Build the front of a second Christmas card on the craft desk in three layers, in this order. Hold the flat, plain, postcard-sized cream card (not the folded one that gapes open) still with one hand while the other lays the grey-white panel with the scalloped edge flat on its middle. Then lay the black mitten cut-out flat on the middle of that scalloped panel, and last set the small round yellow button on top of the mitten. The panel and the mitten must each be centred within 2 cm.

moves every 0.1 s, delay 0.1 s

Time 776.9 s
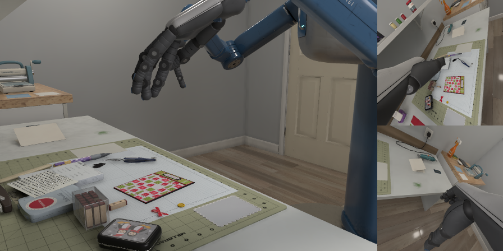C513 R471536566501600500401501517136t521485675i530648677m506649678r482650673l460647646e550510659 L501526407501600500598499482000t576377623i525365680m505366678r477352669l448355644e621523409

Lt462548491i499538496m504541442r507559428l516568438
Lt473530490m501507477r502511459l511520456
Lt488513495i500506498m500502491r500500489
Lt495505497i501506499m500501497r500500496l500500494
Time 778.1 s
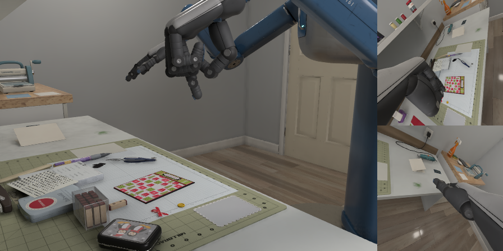C513 R471536566501600500401501517043t589641610i538699644m506711652r475702644l446668629e550510659 L501526407501600500598499482000t530437614i525433676m509439605r486443594l468445585e621523409

Rt498494509i502492507m500460525r501482514l499499500
Rt490484519i503476519m501379522r505414530l503466518
Rt478476522i504473519m501353460r509361488l516406508
Rt466476515i502473514m501401418r509383427l523392459
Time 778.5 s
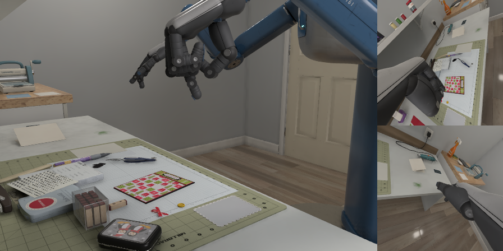C513 R471536566501600500401501517000t576633623i540677663m507619678r479639671l448643645e550510659 L501526407501600500598499482000t530437614i524432677m509439605r486443594l468445585e621523409

Rt476485507r505448416l514433432
Rt489495499r501495454l510483451
Rt497497500i500498500m500500490
Rt499496501m500501493l501501493
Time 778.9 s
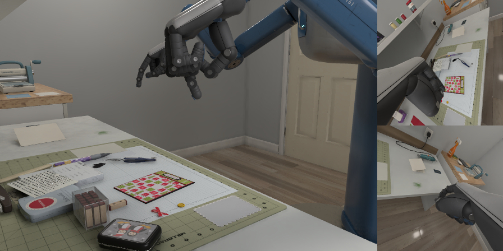C513 R471536566501600500401501517000t547615633i541657672m507556597r486553584l468552583e550510659 L501526407501600500598499482000t530437614i524432677m509439605r486443594l468445585e621523409

R500498499500498500500l501501497 L502499499500499501500
R497498495499495501500m500501498l501501497 L504499497499497502500
R494498491499491501500l500500498 L505500496499496504500
R492498489499488501500l500500498 L505500494499495505500
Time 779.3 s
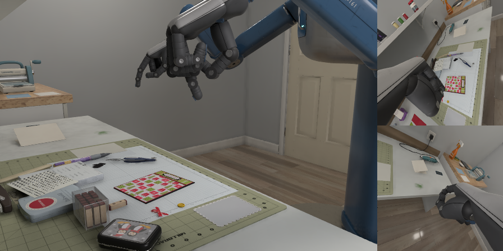C513 R470536564500600499401500512000t547611634i541656672m507557591r486553584l469553579e550509659 L501526406499600500599501485000t530437614i524432677m509439605r486443594l468445585e622524410

R490497486499486502500 L506500493498493506500
R488497484498484502500 L508500491498492506500
R487496484498483502500 L508501491498492507500
R487496484498483503500 L507501491498492507500
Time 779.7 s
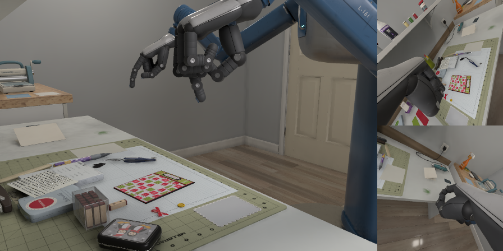C513 R465535558499600499401499489000t547611634i541656672m507557591r486553583l469553577e548507658 L503526402490599497599510495000t530437614i524432677m509439605r486443594l468445585e627529415

R487497483497483503500 L508501491498492507500
R487497483497482502500 L508501491498491507500
R487496484497482502500e493490497 L508501491498491507500
R487496484497483503500 L507501491498492506500
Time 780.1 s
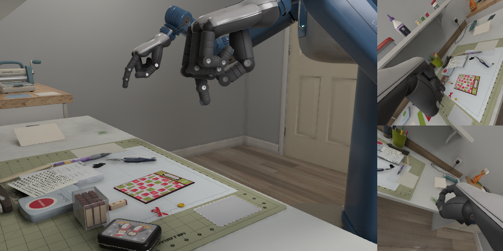C513 R459534550498600496407497463000t547610634i541656672m507557591r486553583l469553577e545504657 L505527398480598493598521508000t530437614i524432677m509439605r486443594l468445585e633536424

R487497484497483503500 L507501491498492506500
R487497483498483502500 L507502491498492507500
R487497483498483502500 L508502491498492507500
R487497483498483502500 L508502491498491507500
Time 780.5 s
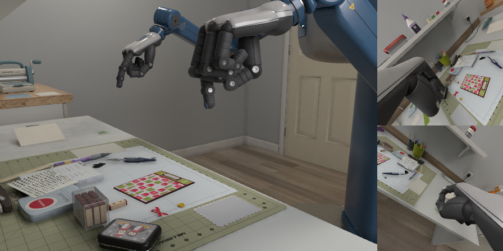C513 R452533542497600494420494441000t547610634i541656672m507557591r486553583l469553577e542499654 L507528393472595488593530519000t530437614i524432677m509439605r486443594l468445585e637541432

R487497484497483503500 L507501491498491507500
R487496483497483503500 L507501492498492507500
R487497484497483502500 L507501492498492507500
R487496483498483502500 L507502491498492507500
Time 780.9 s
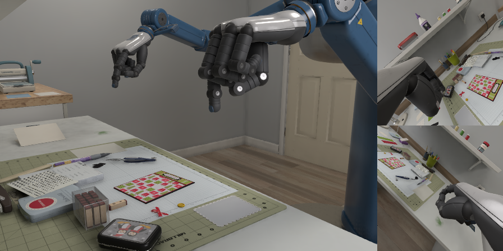C513 R446533535496599490438490422000t547610634i541656672m507557591r486553583l469553577e538495648 L510529389464592482587540530000t530437614i524432677m509439605r486443594l468445585e640547443

R486497484498483502500 L507502491498491507500
R486497483498483502500 L507501491497491507500
R487496484498484502500 L507501492497492506500
R489497485498485502500e490483467 L507501492498492506500
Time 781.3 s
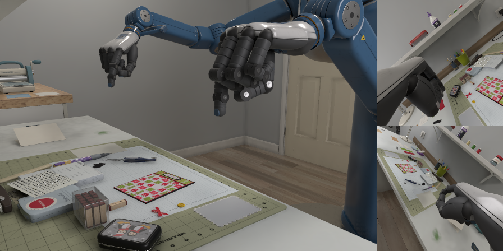C513 R440532527497599487460487409000t547610634i541656672m507557591r486553583l469553577e533491637 L512530384457587475578549539000t530437614i524432677m509439605r486443594l468445585e640552454

R491497487499487502500e490478471 L506501493499493506500
R492496489499489502500e490476473 L505500495499494505500
R494497491499491502500e493480475 L504500496498496503500
R495498495499494501500e495485478 L503500497498497503500
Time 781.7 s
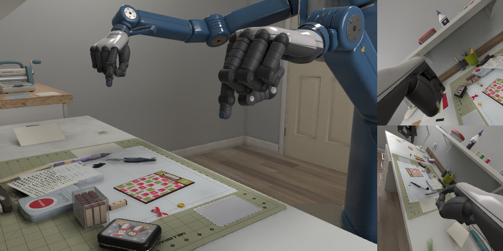C513 R435531521498599485479485403000t547610634i541656672m507557591r486553583l469553577e529482625 L513531381454583469570556545000t530437614i524432677m509439605r486443594l468445585e639555464

R498498497499496501500e497490484 L502499499499498502500
L502499500
hold
R501498502
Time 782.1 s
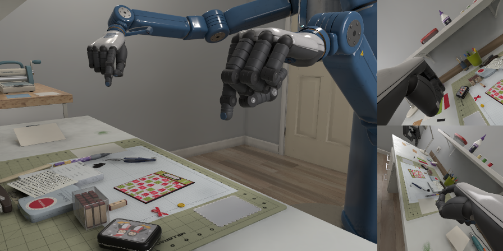C513 R434531519497599484484484403000t547610634i541656672m507557591r486553583l469553577e528478620 L514531380453582467568557546000t530437614i524432677m509439605r486443594l468445585e638556467

hold
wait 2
R502498501
R503497502 L502497502
R503497502
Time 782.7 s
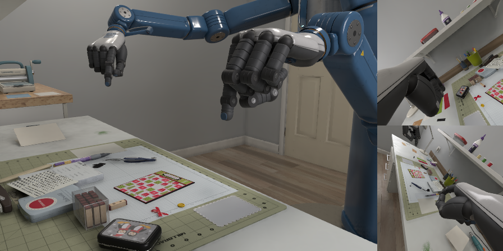C513 R434531520497599484484484403000t547610634i541656672m507557591r486553583l469553577e528478620 L514531380453582467568557546000t530437614i524432677m509439605r486443594l468445585e638556467

hold
hold
hold
R502501501e500501494 L501501500e495504499
R502507501e500507494 L501507501e495510500
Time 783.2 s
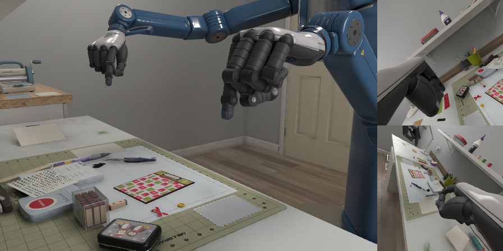C513 R434531520497599484484484403000t547610634i541656672m507557591r486553583l469553577e528478621 L514531380453582467568557546000t530437614i524432677m509439605r486443594l468445585e639556467

R502514501e500515494 L501514501e496517499
R501520501e500520493 L501520501e498521500
R501525501e501523493 L501525500e499522502
R502523501e500521494 L501523501e499521501
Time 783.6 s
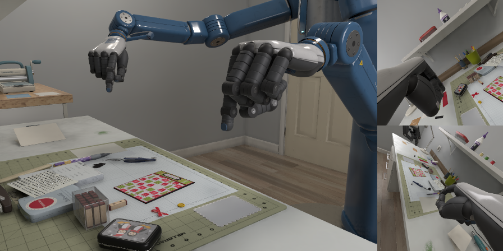C513 R434537520497599484484484403000t547610634i541656672m507557591r486553583l469553577e528484621 L514537380453582467568557546000t530437614i524432677m509439605r486443594l468445585e638563468

R502521501e500520494 L501521501e499521500
R501519501e500519494 L502519501e498521499
R502519501e500520494 L501519501e497521499
R502518501e500519494 L501517501e497521499
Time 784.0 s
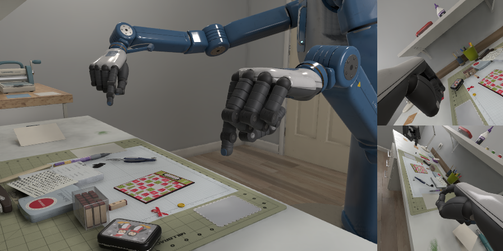C513 R434547520497599484484484403000t547610634i541656672m507557591r486553583l469553577e528494620 L514547380453582467568557546000t530437614i524432677m509439605r486443594l468445585e639572468

R501517501e500518495 L501517501e496520498
R501519501e500519494 L501519500e497521499
R502519501e500519494 L501519500e497521499
R502518500e500519495 L501518501e497520498
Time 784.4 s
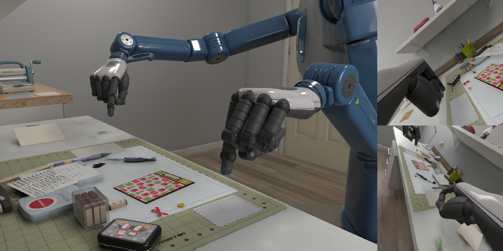C513 R434556520497599484484484403000t547610634i541656672m507557591r486553583l469553577e528502620 L514556380453582467568557546000t530437614i524432677m509439605r486443594l468445585e639580468

R501514501e499517495 L501514501e496520497
R501509501e499513496 L501509501e495517495
Re499505495 Le496509496
hold
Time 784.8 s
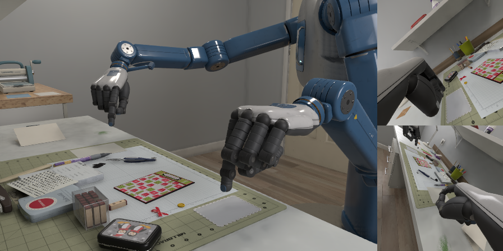C513 R434563520497599484484484403000t547610634i541656672m507557591r486553583l469553577e528510621 L514563380453582467568558546000t530437614i524432677m509439605r486443594l468445585e638589468

hold
hold
hold
hold
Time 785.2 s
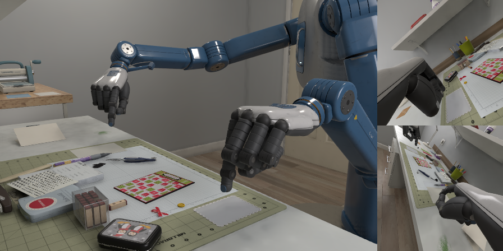C513 R434563520497599484484484403000t547610634i541656672m507557591r486553583l469553577e528510621 L514563380453582467568558546000t530437614i524432677m509439605r486443594l468445585e638589467

L501501502
L501503503
L501504503
L501504503
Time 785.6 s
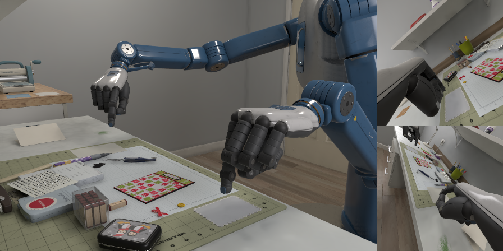C513 R434563520497599484484484403000t547610634i541656672m507557591r486553583l469553577e528510621 L514564380453582467568557546000t530437614i524432677m509439605r486443594l468445585e638589468

L500503503
L500503504
L501503504
L501504503
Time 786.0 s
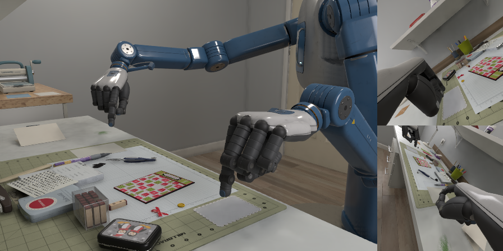C513 R434563520497599484484484403000t547610634i541656672m507557591r486553583l469553577e528510621 L514566382453582467568557546000t530437614i524432677m509439605r486443594l468445585e639590470

L501504503501499500500
L501504503
L500503504
L501503503
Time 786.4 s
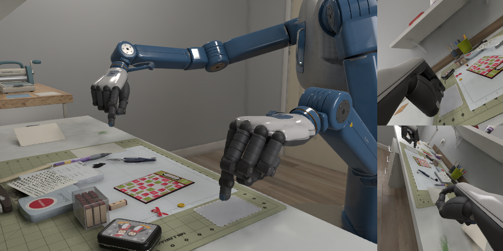C513 R434563520497599484484484403000t547610634i541656672m507557591r486553583l469553577e528510621 L514568383453582468567557547000t530437614i524432677m509439605r486443594l468445585e639590472

L501503502
L501504501
L501504501
L501503501
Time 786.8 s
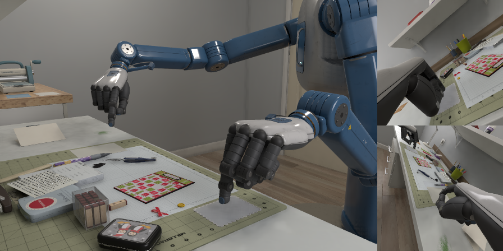C513 R434563520497599484484484403000t547610634i541656672m507557591r486553583l469553577e528510621 L513570383453582468567557547000t530437614i524432677m509439605r486443594l468445585e639590474

L501503501
L501503501
L501503501
L501503501
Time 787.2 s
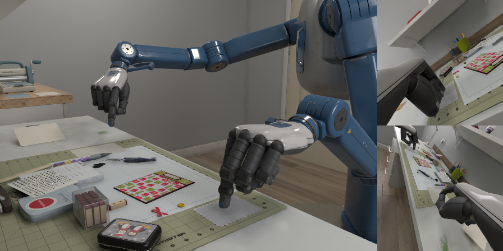C513 R434563520497599484484484403000t547610634i541656672m507557591r486553583l469553577e528510621 L514572384453582468567557547000t530437614i524432677m509439605r486443594l468445585e640591475

L501503500
L501503500
L501504501i500502499
L501498501
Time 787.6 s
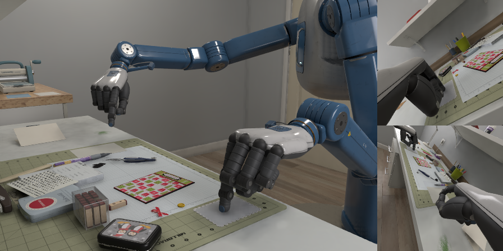C513 R434563520497599484484484403000t547610634i541656672m507557591r486553583l469553577e528510621 L514574383453582468567557547000t530437614i524432677m509439605r486443594l468445585e640591476

Li500502500
Li500500501
Li500500501
Li500501500
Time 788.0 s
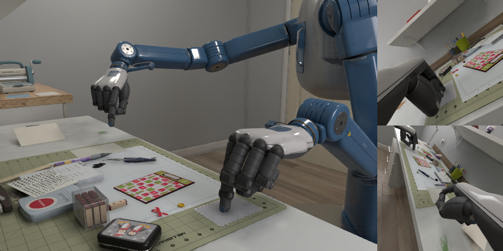C513 R434563520497599484484484403000t547610634i541656672m507557591r486553583l469553577e528510621 L514574384453582468567557547000t530437614i524433677m509439605r486443594l468445585e640591476

Li500501500
Li500499500
hold
hold
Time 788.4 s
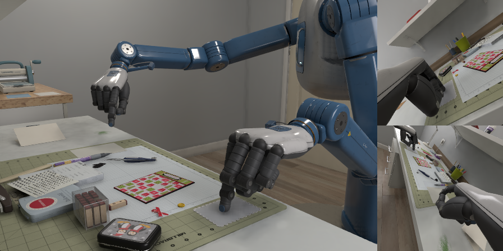C513 R434563520497599484484484403000t547610634i541656672m507557591r486553583l469553577e528510621 L514574384453582468567557547000t530437614i525433676m509439605r486443594l468445585e640591476

L502500502
L505500504i499497501
L509499507i499496501
L514499509
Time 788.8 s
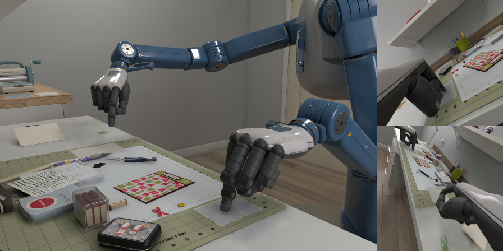C513 R434563520497599484484484403000t547610634i541656672m507557591r486553583l469553577e528510621 L514574384453582468567557547000t530438614i525434676m509439605r486443594l468445585e641591476

L517499512i499496501
L520499514i499495502
L521499515
L522499515
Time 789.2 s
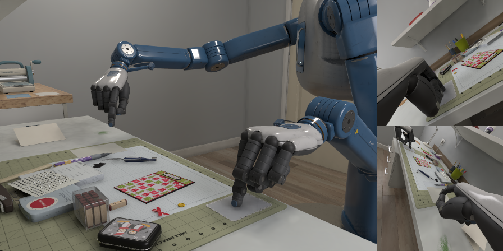C513 R434563520497599484484484403000t547610634i541656672m507557591r486553583l469553577e528510621 L521574389453582467567557547000t530438614i524432677m509439605r486443594l468445585e648590482

L521499515
L519499514i500501500
L515500511i501503499
L512500508
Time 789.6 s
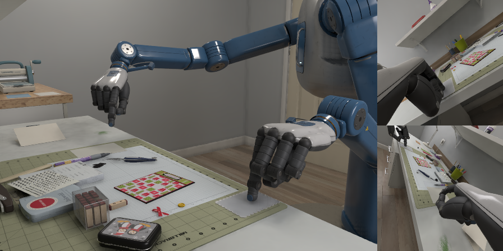C513 R434563520497599484484484403000t547610634i541656672m507557591r486553583l469553577e528510620 L530574395453582467567557547000t530437614i524428678m509439605r486443594l468445585e657588489

L508500506
hold
hold
Li499498501
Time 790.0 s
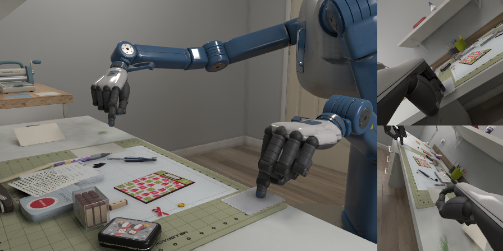C513 R434563520497599484484484403000t547610634i541656672m507557591r486553583l469553577e528510620 L533574397453582467567557547000t530437614i525433676m509439605r486443594l468445585e661586492

hold
hold
hold
Li500501500
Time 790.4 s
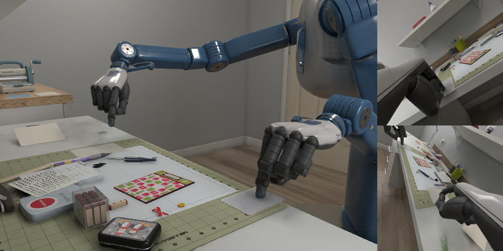C513 R434563520497599484484484403000t547610634i541656672m507557591r486553583l469553577e528510620 L533574397453582468567557547000t530437614i524431677m509439605r486443594l468445585e661586491

Li500502499
Li500501500
hold
hold
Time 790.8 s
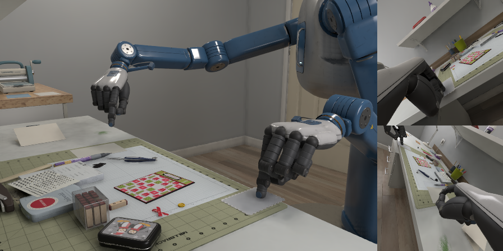C513 R434563520497599484484484403000t547610634i541656672m507557591r486553583l469553577e528510620 L533574397453582468567557547000t530437614i525433677m509439605r486443594l468445585e661586491

L500496500e500500493
L497494498e503498486
L492493494e500498477
L487494491e492501477
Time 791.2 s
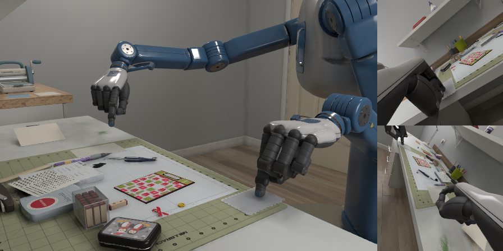C513 R434563520497599484484484403000t547610634i541656672m507557591r486553583l469553577e528510620 L532573396453582468567557547000t530437614i525433676m509439605r486443594l468445585e662586489

L485498489e485504481
L486501490e483505487
L490502494e488504494
L496503497e493502499
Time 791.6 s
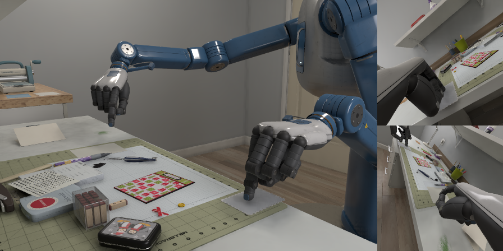C513 R434563520497599484484484403000t547610634i541656672m507557591r486553583l469553577e528510621 L525573392453582468567557547000t530437614i525433676m509439605r486443594l468445585e658587480

Le497501501
L501500500
hold
hold
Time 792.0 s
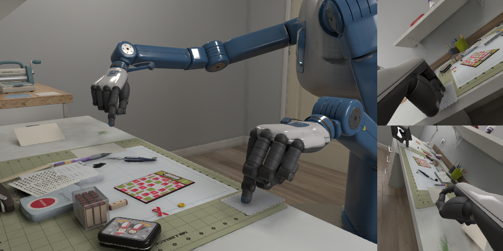C513 R434563520497599484484484403000t547610634i541656672m507557591r486553583l469553577e528510621 L525574391453582468567557547000t530437614i525433676m509439605r486443594l468445585e657587480

Li500498501
hold
hold
hold
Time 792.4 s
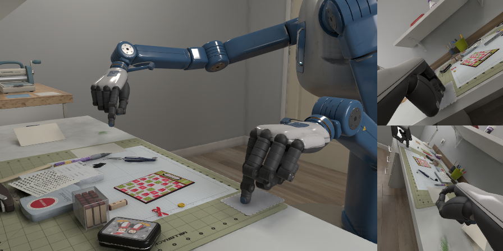C513 R434563520497599484484484403000t547610634i541656672m507557591r486553583l469553577e528510621 L525574391453582468567557547000t530437614i525431677m509439605r486443594l468445585e657587480

L501499501
hold
L501500501i500501500
L502500501
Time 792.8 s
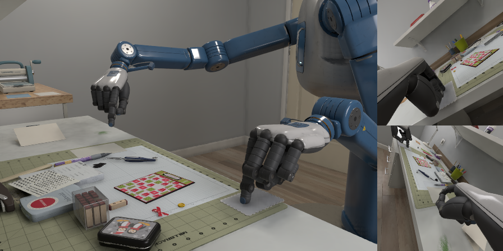C513 R434563520497599484484484403000t547610634i541656672m507557591r486553583l469553577e528510621 L525574392453582468567557547000t530437614i525431677m509439605r486443594l468445585e657587480

L504499502
L506499504
L507500505i499501500
L508500506
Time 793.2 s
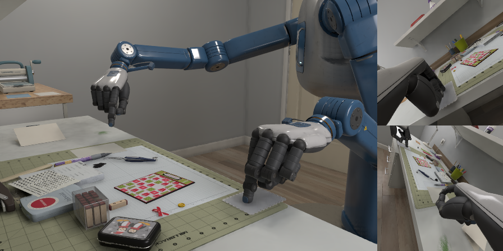C513 R434563520497599484484484403000t547610634i541656672m507557591r486553583l469553577e528510621 L526574392453582468567557547000t530437614i525432677m509439605r486443594l468445585e658586481

L509499506
L508499505i500503499
L507500505i500501500
L507500505i500501500
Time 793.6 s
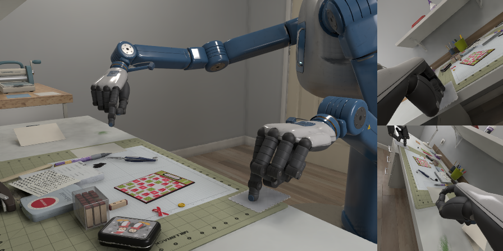C513 R434563520497599484484484403000t547610634i541656672m507557591r486553583l469553577e528510620 L529574394453582467567557547000t530437614i524432677m509439605r486443594l468445585e661586484

L506499504i500502499
L504499503
Li500503499
Li500504499
